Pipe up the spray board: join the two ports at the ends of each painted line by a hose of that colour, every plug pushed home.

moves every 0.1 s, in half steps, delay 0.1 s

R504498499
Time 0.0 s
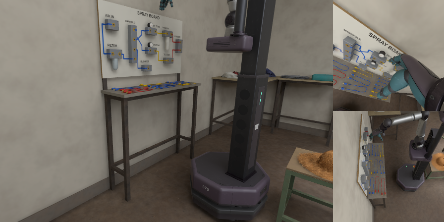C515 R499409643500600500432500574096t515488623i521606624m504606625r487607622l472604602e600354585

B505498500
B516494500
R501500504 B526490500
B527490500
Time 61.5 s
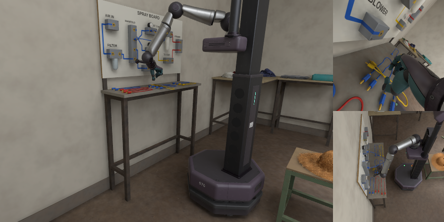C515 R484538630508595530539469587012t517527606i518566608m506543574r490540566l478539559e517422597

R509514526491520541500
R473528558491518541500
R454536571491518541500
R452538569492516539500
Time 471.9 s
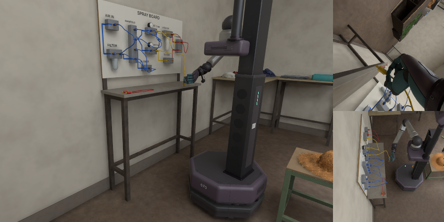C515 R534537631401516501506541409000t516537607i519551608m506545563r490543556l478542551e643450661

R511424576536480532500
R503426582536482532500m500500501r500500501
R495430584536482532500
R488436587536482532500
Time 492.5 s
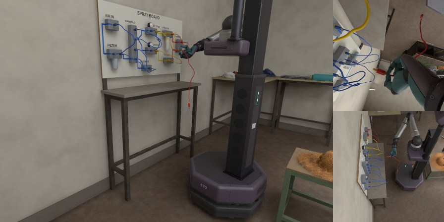C515 R524484613414472457487593467000t517536607i519552608m506543568r490541560l479540554e648428655

R592552608
R592550608e543506466
R592550608e535514473
R589550611e528520482
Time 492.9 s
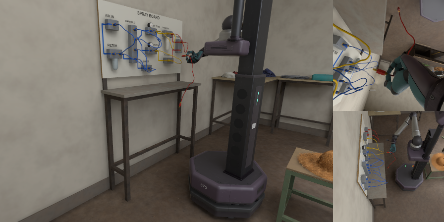C515 R538493630414473457487593466000t517536607i519552608m506543568r490541561l479540555e657428649

R584548615e514524493
R572546623e502530506
R557544629e488536519
R532536635e471542533
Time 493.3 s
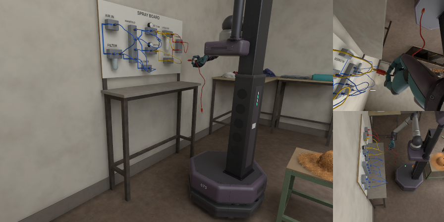C515 R552502651414473457487593466000t517536607i519552608m506543568r490541561l479540555e660431647

R505530638
R470518635l500500501
R440506628
R412492613e405536562
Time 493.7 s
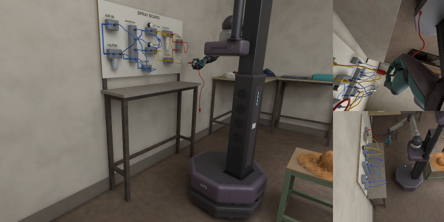C515 R553506673414473457488593466000t517536607i519552608m506543568r490541561l479540555e654438653

R400484598
R420484563
R450490534
R480494511
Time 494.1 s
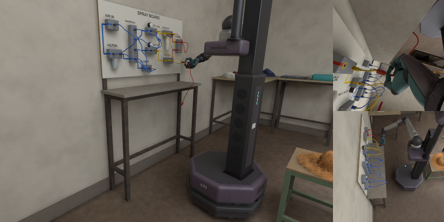C515 R539505688414473456488593466000t517536607i519552608m506543568r490541561l479540555e639443662

Rl500500499
Rm500501498r500500499
R499498498r500501498l500501498
Rm500501498
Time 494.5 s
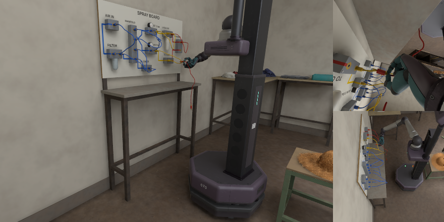C515 R538505689414473457487593466000t517536607i519552608m506544567r490541560l478540555e637443663

Rr500501498
R499498496
R498498494
hold
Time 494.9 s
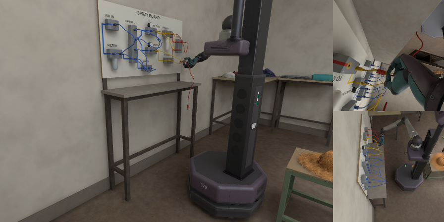C515 R538505689414473457487593466000t517536607i519552608m506545566r490542558l478541553e637443663

hold
hold
R472494516
R443488532
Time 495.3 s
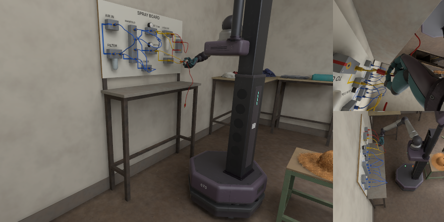C515 R537504688414473457487593466000t517536607i519552608m506545566r490542558l478541553e637443663

R430484541
R436486535
R457488523
hold
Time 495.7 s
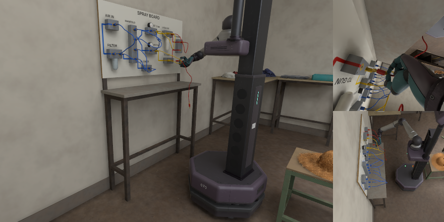C515 R529503694414473457488593466000t517536607i519552608m506545566r490542558l478541553e629444666

hold
hold
hold
hold
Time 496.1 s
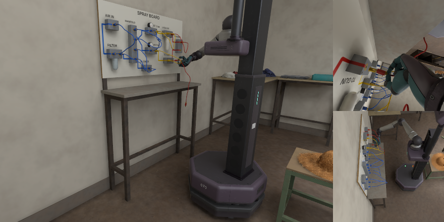C515 R526502695414473457487593466000t517536607i519552608m506545566r490542558l478541553e626444667

hold
hold
hold
hold
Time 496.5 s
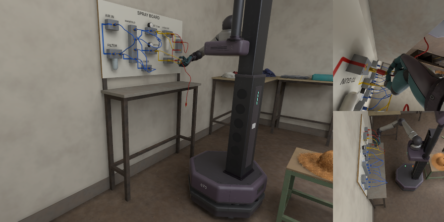C515 R526502695414473457487593466000t517536607i519552608m506545566r490542558l478541553e626444667

hold
hold
R494502506503504503500
R487506513506508506500e503520501
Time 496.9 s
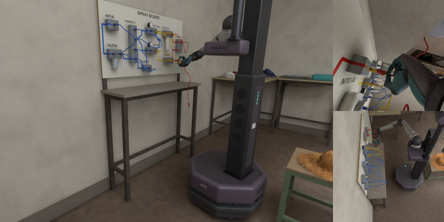C515 R526502695414473457487593466000t517536607i519552608m506545566r490542558l478541553e626444667

R482506517
R484504514504506505500
R487500511
R488498508
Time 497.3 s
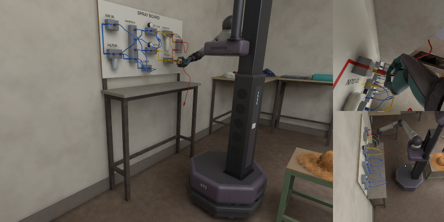C515 R523503698413471459483594469000t517536607i519552608m506545566r490542558l478541553e626447667

R487498506
R489498506
R489498506
R490498508m500500499l501500499
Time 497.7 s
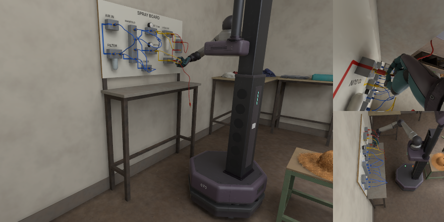C515 R522503699413471460483594469000t516536607i519552608m506545566r490542558l478541553e624448668

Rl501500500
Rm500499500r500500501
Rm500499501
Rt503506497i501494497
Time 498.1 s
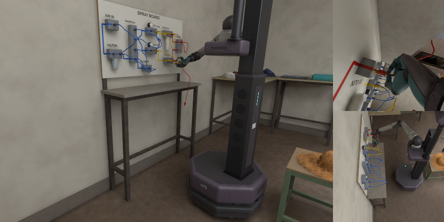C515 R521503700413471460483594469000t515536607i519552608m506544565r490542558l479541553e623449668

Rt503507497i501493496
hold
Rt504508496i502492495m500501499r499500499
R496498501t504509496i502491495
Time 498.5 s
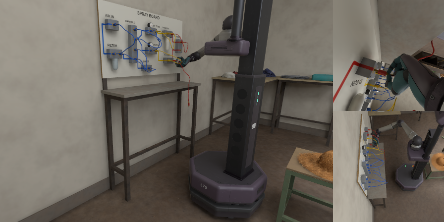C515 R521503700413471460483594469000t514537606i519552608m506544566r490542559l479541553e623449668

R501498497
R506496494t505510495i501490494m500500499r500500499l500500499
R509494489499498498500
R512494485499496496500i502490494m500500498r500501498l500501498
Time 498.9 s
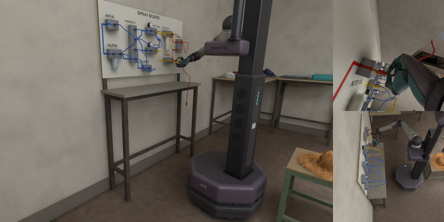C515 R522503700413471460483594469000t514537607i519552608m506545565r490542558l478541553e623448668

R515494482497494497500t504509495i502492495
R515494482497494497500t504506497i501494497
R516494484497496497500i501495497
R514494485497496497500
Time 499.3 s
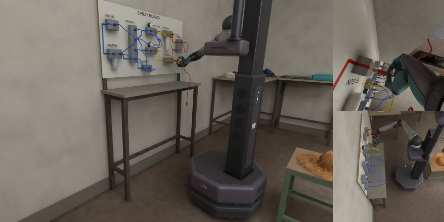C515 R524503697414472458485593467000t515536607i519552608m506545563r490543556l478542551e624447668

Rt503506497
R506498492499498498500
hold
hold
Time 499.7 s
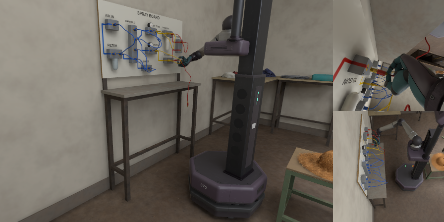C515 R525502696414472457487593466000t516536607i519552608m506545563r490543556l478542551e625445667

hold
hold
hold
hold
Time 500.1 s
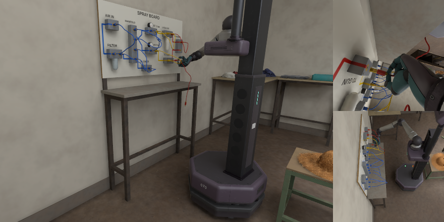C515 R525502696414473457487593466000t516536607i519552608m506545563r490543556l478542551e625445667

hold
hold
hold
hold
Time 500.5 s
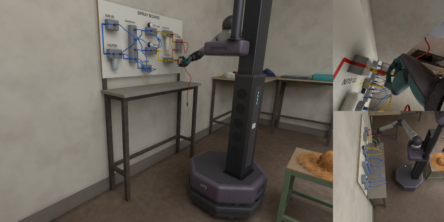C515 R525502696414473457487593466000t516536607i519551608m506545563r490543556l478542551e625445667

hold
hold
hold
hold
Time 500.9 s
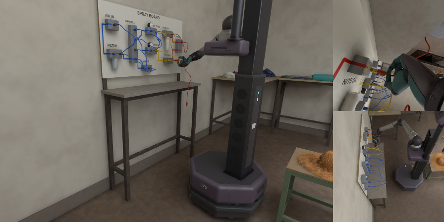C515 R525502696414473457487593466000t516536607i519551608m506545563r490543556l478542551e625445667

hold
hold
hold
hold
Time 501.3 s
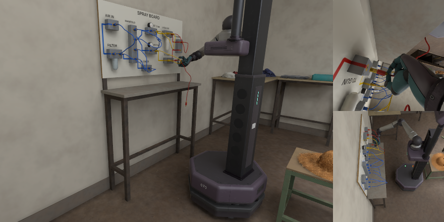C515 R525502696414473457487593466000t516536607i519551608m506545563r490543556l478542551e625445667

hold
hold
hold
hold
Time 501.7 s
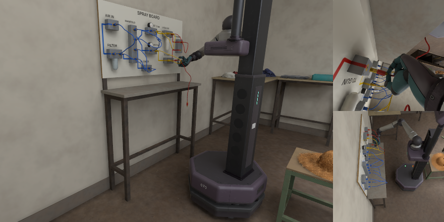C515 R525502696414473457487593466000t516536607i519551608m506545563r490543556l478542551e625445667

hold
hold
hold
hold
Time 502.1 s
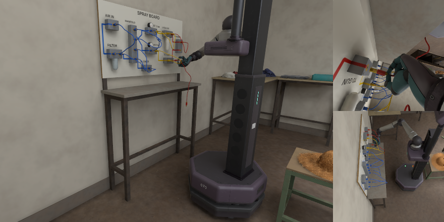C515 R525502696414473457487593466000t516536607i519551608m506545563r490543556l478542551e625445667

hold
hold
hold
hold
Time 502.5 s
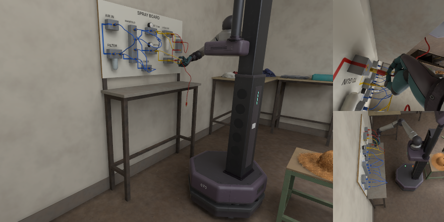C515 R525502696414473457487593466000t516536607i519551608m506545563r490543556l478542551e625445667

hold
hold
hold
hold
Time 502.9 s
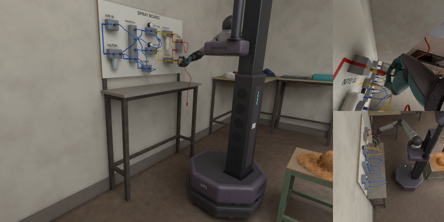C515 R525502696414473457487593466000t516536607i519551608m506545563r490543556l478542551e625445667

hold
hold
hold
hold
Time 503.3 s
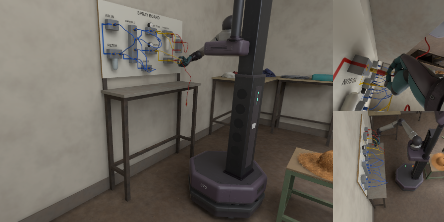C515 R525502696414473457487593466000t516536607i519551608m506545563r490543556l478542551e625445667

hold
hold
hold
hold
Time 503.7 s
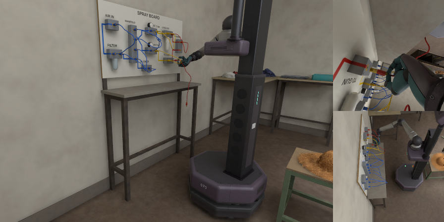C515 R525502696414473457487593466000t516536607i519551608m506545563r490543556l478542551e625445667

hold
hold
R492502503503504503500
R486506507506508506500
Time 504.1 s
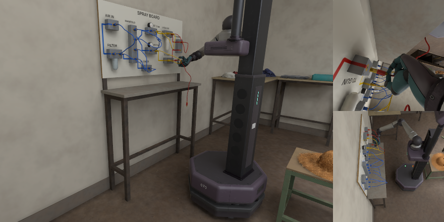C515 R525502696414473457487593466000t516536607i519551608m506545563r490543556l478542551e625445667

R482506510
R483504512
R487500511
R488500508
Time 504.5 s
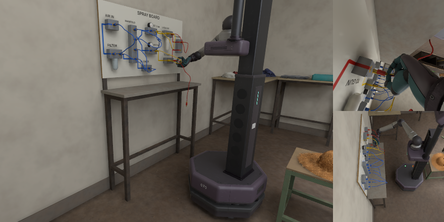C515 R523503698413471459484594469000t516536607i519551608m506545563r490543556l478542551e625447668

R489498506
R489498506
R489498506
R491498505
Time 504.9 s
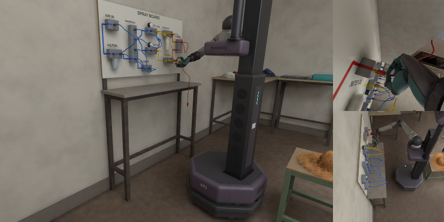C515 R521503699413471459484594469000t516536607i519552608m506545563r490543556l478542551e623448668

R493498504t502507497i501494497
Rt503508496
Rt503509496i501492496
Rt504510495i502491495
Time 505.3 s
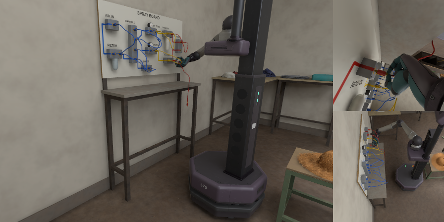C515 R521504700413471459484594469000t515536607i519552608m506545563r490543556l478542551e622448668

Rt504511494
Ri502490494
R494498502t504513492i503488492
R492496507494496494500t505520487i504483487
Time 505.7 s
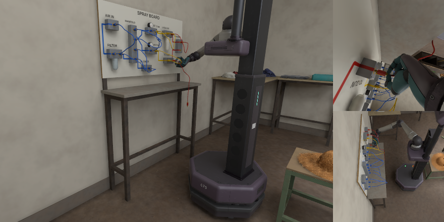C515 R520504700413471459484594469000t515536607i519552608m506545563r490543556l478542551e622448668

R489494510489494487500t506522485i505481485
R484492514488494485500
R481492513t506522485
R481492517t506522485
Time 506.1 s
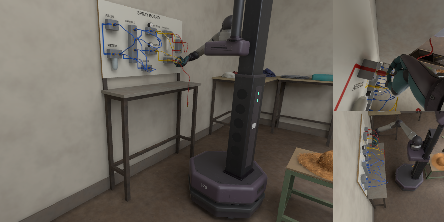C515 R520503701413474458490593464000t514537607i519552607m506545563r490543556l478542551e618447669

R477494519
R474494522
R471494521
R474494517
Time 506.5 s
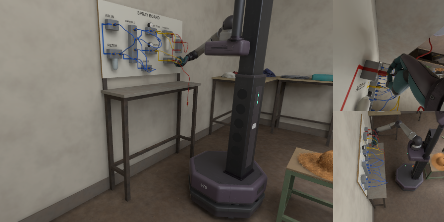C515 R519503702413475458491593463000t512538606i519552608m506545563r490543556l478542551e615448669

R477494514501502502500
R477494514e486514503
hold
hold
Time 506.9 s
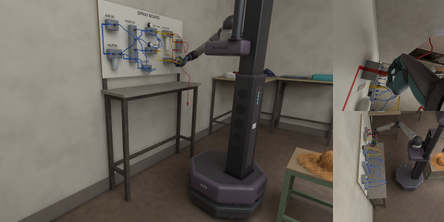C515 R518503702413475458492592462000t512538605i519553608m506545563r490543556l478542551e614448670

hold
hold
hold
hold
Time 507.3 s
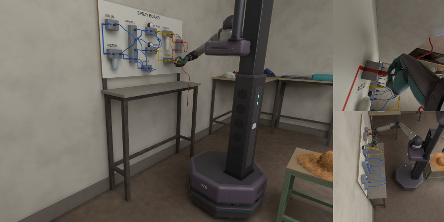C515 R518503702413475458492592462000t512538605i519553608m506545563r490543556l478542551e614449670

hold
hold
R487496506t508519488i504481486
R496496499500500500500t507510494i502491493m500500502r500498502l500499501
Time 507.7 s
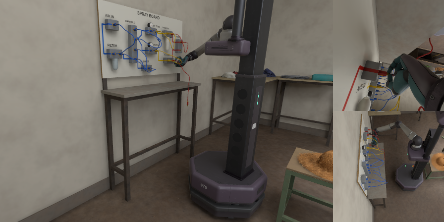C515 R518503702413475458492592462000t512538605i519553608m506545563r490543556l478542551e614449670

R499498498t506497500i500506498m500499508r500499504l501498505
Rt505489501i498513500m500498508r500498506l501498507
R500500500t505487502i498514501m500499508l501498506
R503500501t504488503i498511502m500500505r500500502l500499504
